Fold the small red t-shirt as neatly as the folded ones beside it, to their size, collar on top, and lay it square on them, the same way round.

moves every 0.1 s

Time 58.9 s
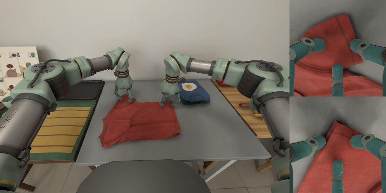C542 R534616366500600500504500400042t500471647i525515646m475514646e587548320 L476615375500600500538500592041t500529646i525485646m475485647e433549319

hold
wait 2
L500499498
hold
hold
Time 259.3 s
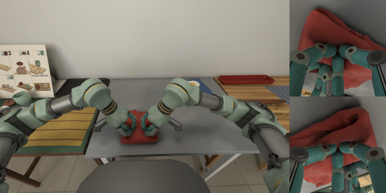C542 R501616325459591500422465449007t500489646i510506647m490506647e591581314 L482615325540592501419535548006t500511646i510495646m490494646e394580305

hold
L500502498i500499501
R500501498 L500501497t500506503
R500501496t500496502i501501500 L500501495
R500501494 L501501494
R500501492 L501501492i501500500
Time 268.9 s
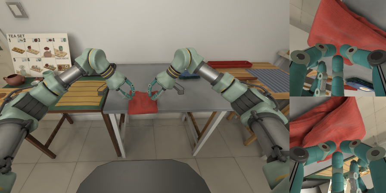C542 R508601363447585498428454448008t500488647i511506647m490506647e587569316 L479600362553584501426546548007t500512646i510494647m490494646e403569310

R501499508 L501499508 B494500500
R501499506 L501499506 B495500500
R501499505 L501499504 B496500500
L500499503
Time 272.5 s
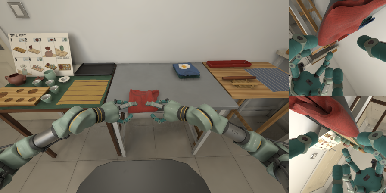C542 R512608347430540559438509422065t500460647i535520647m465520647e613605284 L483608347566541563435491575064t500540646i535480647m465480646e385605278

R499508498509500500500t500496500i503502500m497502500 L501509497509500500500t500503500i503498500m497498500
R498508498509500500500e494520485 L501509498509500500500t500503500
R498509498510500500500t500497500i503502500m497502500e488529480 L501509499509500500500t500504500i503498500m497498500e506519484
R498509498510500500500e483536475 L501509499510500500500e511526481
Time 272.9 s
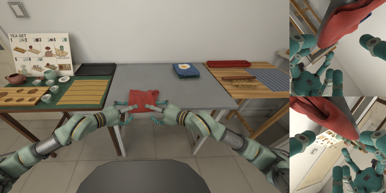C542 R509609349430534563438516423071t500456647i537522647m462522647e610609281 L481609348567534566435484574071t500544646i538478647m462478646e384608275

R500509498510500500500t500497500i503501500m497502500e481538472 L501509498510500500500t500503500i503498500m497499500e516533477
R500509498509500500500e481534473 L501509498510500500500i502499500e518534476
R500509498509500500500t500497500i503501500m497502500e483530474 L500509498509500500500t500503500i503499500m497499500e518531476
R500508499509500501500e485524477 L500508499509500500500i502499500e517527478
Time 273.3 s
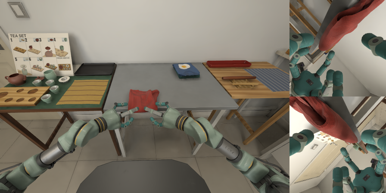C542 R509612349430528566439524425077t500453647i540523646m460523647e604620273 L482612348567527569435476572077t500547646i540477647m460477646e388617268

R500508499510500501500t500497500i503502500m497502500e488520478 L500508499509500501500t500503500i503498500m497498500e515523479
R500507499510501500500m498501500e490517480 L501507499509499500500
R500507498510501500500t500497500i503502500m497502500e491514482 L501506499510499500500t500503500i503498500m497498500
R500505498509501500500m498501500e491513484 L501505499510499500500
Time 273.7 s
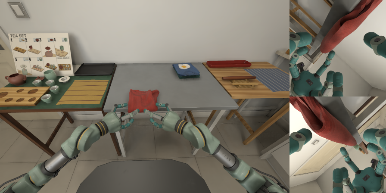C542 R509614349430521569438531428083t500450647i543525646m457525647e601626267 L482614348567521572435469569083t500550646i543475647m457475646e393624262

R500504499509500500500t500497500i503502500m498501500e492512485 L501504499509500501500t500503500i502499500m498498500e508511486
R500502499508500500500t500498500i502501500e492510487 L501503499508500501500e508510488
R500501500507500501500 L501501500507500500500
R500500502505500501500e492507494 L501500502505500500500e508507495
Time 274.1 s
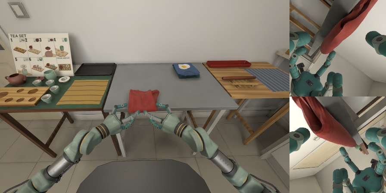C542 R509615349430515570438537431088t500448647i545526646m456526647e599629262 L482615348566515573435463567087t500552646i545474647m456474646e395627258

R500500506 L500499505e507505500
R500499510e491504504 L500499509e508504504
R499498513e491502508 L499499512e507502508
R499498515e491502510 L500498515e507501510
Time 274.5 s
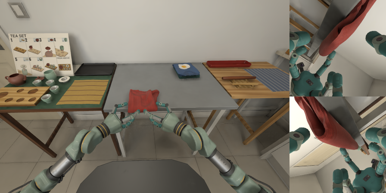C542 R509615351430512571438539432088t500448647i545526646m455526647e596630262 L482615351567513574435461565088t500552646i545474647m455474646e397629258

R499499515e492501510 L499498515e507500511
R500499511e494500508 L500498511
R500498506
L500499502
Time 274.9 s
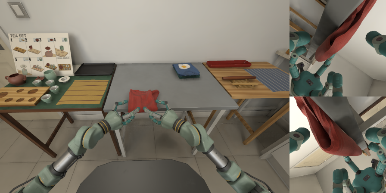C542 R509616355430512571438539432088t500448647i545526646m455526647e594631264 L482615355567513574435461565088t500552646i545474647m455474646e399629261

hold
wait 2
R500499502t500501500i499500500 L500499502t500499500i499500500m500501500
R500499505500500499500 L500499505e504501504
R500499507t500504500i494497500m505497500 L500499507t500495500i495503500m505504500
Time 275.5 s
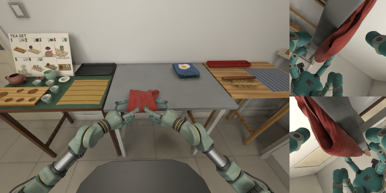C542 R509615356430513571438539432088t500448647i545526646m455526647e594630265 L482615356567513574435461565087t500552646i544474647m455474646e399629261

R500499508t500503500i497498500m502499500 L500498508t500497500i498502500m503502500
R500499507t500506499i493496499m507496499 L500498507t500494500i493504500m507504500
Rt500501500i501500500m500500499 L500498505t500499500i501500500m500500501
Rm499500500 Li501499500
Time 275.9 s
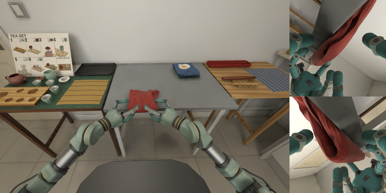C542 R509615359430513571438539432077t500453646i540523646m460523646e594630267 L482615358567513574435461565076t500547646i540477647m460477646e400629263

R500499500 Lt500502500
R500499500i501501500 Li501499500m499499500
Ri499500500m501500500 Lt500500501i499500500m501500499
Rt500505499i494497499m506497499 Lt500495500i494504500m506503499
Rt500502500i498499500m502499500 Lt500497500i498501500m502501500
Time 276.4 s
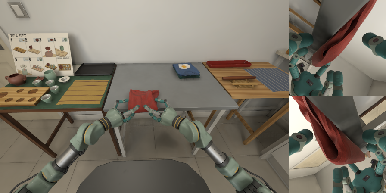C542 R509615359430513571438539432076t500454646i540523646m460523646e594630267 L482615358567513574435461565075t500546647i539477647m461477646e400628263

Rt500506499i493495499m507496499 Lt500494499i493504499m507504499
Rt500502501i499499501m501499501 Lt500499500i500501500m500500501
Rt500504500i495497500m505497500 Lt500496500i495503500m505503500
Ri498499501m502499501 Li498501500m501501500
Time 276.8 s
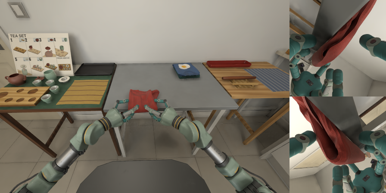C542 R509615359430513571438539432068t500458647i536521646m464521647e594630267 L482615358567513574435461565067t500543646i536479646m464479647e400628263

Rt500504499i495497499m506497499 L500499499t500496499i495503499m505503499
Rt500510498i488493497m512493497 Lt500490498i488507497m512507497
Rt500501500i498499500m502499500 Lt500498500i498501500m502501500
Rt500508499i490495498m509495498 Lt500491499i490506498m510506498
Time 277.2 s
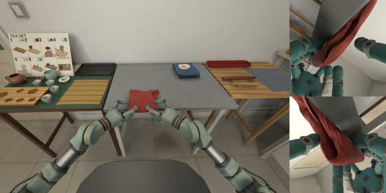C542 R509615359430513571438539432053t500463646i529517645m471517645e594630267 L482615358567513574435461565052t500536646i529483645m471483645e400628263

Rt500498502i504503502m495503502 Lt500502502i504497502m496497502
Rt500502501i501501501m499501501 Lt500499501i501499501m499499501
Rt500503500i497498500m504498500
Rt500509497i488493496m513493496 Lt500497500i499501500m501501500
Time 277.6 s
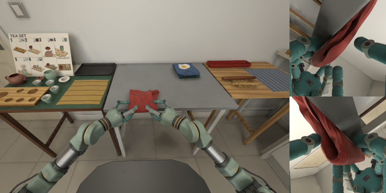C542 R509616359430513571438539432052t500465647i529517646m471517646e594630267 L482616358567513574435461565053t500535647i530483646m471483646e400628263

Rt500515495i480488492m521488492 Lt500495499i495503499m505503499
Rt500514495i482489492m518489492 Lt500497500i498501500m502501500
Rt500507499i491495498m508495498 Lt500495498i494504498m507504498
Ri498499501m501499501 Lt500498501i499501501m501501501
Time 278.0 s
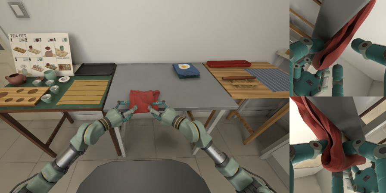C542 R509616359430513571438539432017t500479643i513507641m487506641e594630267 L482616358567513574435461565042t500530646i525485645m475486645e400628263

Rt500498502i502502503m497502503 Lt500497499i496502499m504502499
Rt500495503i508505504m492505504 Lt500491498i489506497m510506497
Rt500493503i511507504m489507504 Lt500498500i498501500m502501500
Rt500494502i511507503m490507503 Lt500502502i503498502m497498502
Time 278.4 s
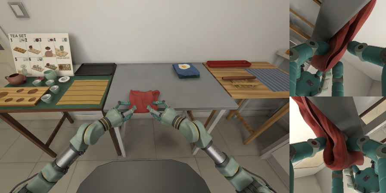C542 R509615359430513571438539432030t500475645i519511645m481510645e594630267 L482616358567513574435461565029t500524645i519489644m481489644e400628263

Rt500496501i507504502 Lt500505502
Rt500499500i500500501m500500501 Lt500501501i502499501m498499501
R500499498t500505499i493496498m507496498 Lt500496499i495503499m505503499
Rt500511497i485492495m514492495 Lt500492497i490506496m510506496
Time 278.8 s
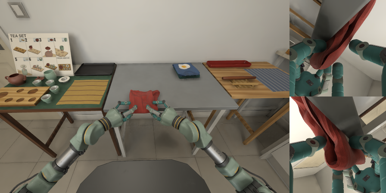C542 R509616359430513571438539432034t500474646i522512646m479512646e594630267 L482616358567513574435461565035t500526646i522487646m478487646e400628263

Rt500515494i481489490m519489490 Lt500498499i498501499m502501499
Rt500510496i487493494m512493494 Lt500496499i496502499m504503499
Rt500508497i491495496m509495496 Lt500494498i493504497m507504497
Rt500504500i494497499m505498499 Lt500487495i485509493m515509493
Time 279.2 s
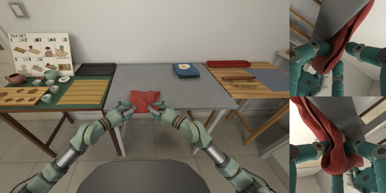C542 R509616359430513571438539432013t500484643i512507642m489506641e594630267 L482616358567513574435461565019t500519644i515491643m486492643e400628263

Rt500510496i486492493m513493493 L500499499t500481491i477513486m523513486
Rt500514493i481490488m518490489 Lt500482491i479512486m521512486
Rt500519490i476487483m524487484 Lt500484492i478512485m522511485
R500499499t500519489i476486482m524488483 L500499498
Rt500520489i475486481m524488482 Lt500485492i478512484m522510484
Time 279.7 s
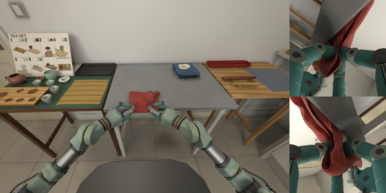C542 R509616359430513571438539432008t500486643i511506642m491504642e594630267 L482616358567513574435461565003t500510641i509495641m491498641e400629263

Ri474486481 Lt500484491i476513483m523510483
L500499499t500483490i476513482m524511482
Rm524487481
Rt500520488 Lt500483489i475514481
R500499499 Lm525511481
Lt500482489
hold
hold
hold
Lm525512480
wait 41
R501496499497500500500 L500496499497500500500
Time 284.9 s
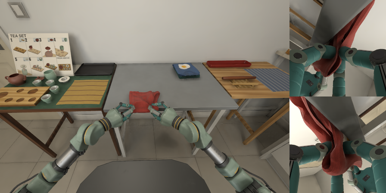C542 R509616359430513571438539432008t500487643i511506643m491504642e594630267 L482616358567513574435461565002t500509642i509495642m491498642e400629263

R501492499494500500500 L499492499494500500500
R502489500492500500500 L499489499492500500500
R501487500491500500500i473485480 L499487500491500500500
R501487500491500500500 L499487499491500499500
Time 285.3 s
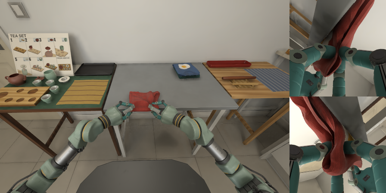C542 R509613359430519569438534429008t500487643i511506643m491504642e594629270 L482613358567519572435467568002t500509642i509495642m491498642e400627265

R501487499490500500500 L499487499490500499500i474515480
R501487499490500500500 L499487499490500500500
R501486499490499500500m525487481 L499486499490500500500
R501486499489499500500 L499485499489500500500
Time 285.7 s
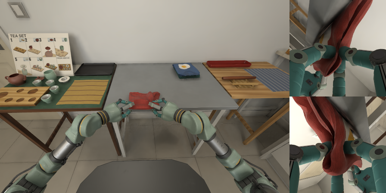C542 R509610359430526567438526426008t500487643i511506643m491504642e595626274 L482610358567526570435474571002t500509642i509495643m491498642e399625270

R501485498488500500500 L499485499488500500500t500481488m526512480
R500484498487500500500 L499484498487500500500
R501484498486500500500 L499484498486500500500i474515479
R501484498485500500500i472485479 L499484498485500500500
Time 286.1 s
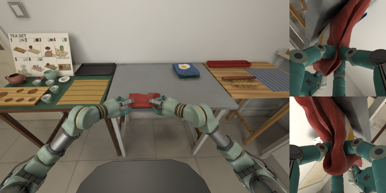C542 R511608357430535562439515422008t500487643i512506643m492504642e598623279 L483607356566535566435484574002t500509643i509495643m491498642e400622274

R501484498485500499500t500520488e505477526 L500484498485500499500
R501484497485500499500e504476526 L500484498485500499500
R501484498486500499500e504476525 L500485497486500499500
R501485497486500500500t500520488 L499485497486500500500
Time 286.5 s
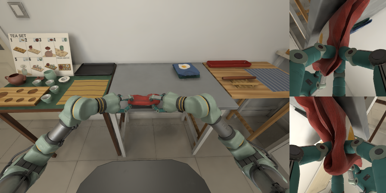C542 R511603356430544556439503421008t500487643i512506644m492504642e599616287 L483603355567544560434497575002t500509643i509495643m491498642e399616281

R501485497486500500500 L499485497486500500500
R501485497485500500500m524486480 L499485498485500500500
R501485498485500499500t500520488 L499485498485500500500
R500485497485500499500i471484478 L500485497485500500500
